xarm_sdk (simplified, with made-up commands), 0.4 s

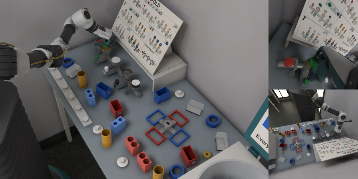R 588 -461 106, -1 0 -100, 16 -99 -1, 26, tips 16 19 106, 16 76 107, 6 45 65, -10 42 58, -21 41 52. Base. Camera -709 -597 1186, 67 -1 -74, -1 -100 0
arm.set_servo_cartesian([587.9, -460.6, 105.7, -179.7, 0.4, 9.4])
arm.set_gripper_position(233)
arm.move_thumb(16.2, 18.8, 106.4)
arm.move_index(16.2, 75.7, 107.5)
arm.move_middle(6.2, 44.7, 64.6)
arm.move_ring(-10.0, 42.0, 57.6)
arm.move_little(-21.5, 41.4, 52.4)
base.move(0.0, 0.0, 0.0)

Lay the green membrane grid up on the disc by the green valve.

arm.set_servo_cartesian([587.7, -461.1, 103.3, -179.8, 0.2, 9.4])
arm.set_gripper_position(96)
arm.move_thumb(16.2, 22.1, 105.5)
arm.move_index(17.2, 72.1, 106.8)
arm.move_middle(6.2, 44.8, 64.6)
arm.move_ring(-10.1, 42.2, 57.3)
arm.move_little(-21.1, 41.5, 52.4)
base.move(0.0, -0.1, 0.0)
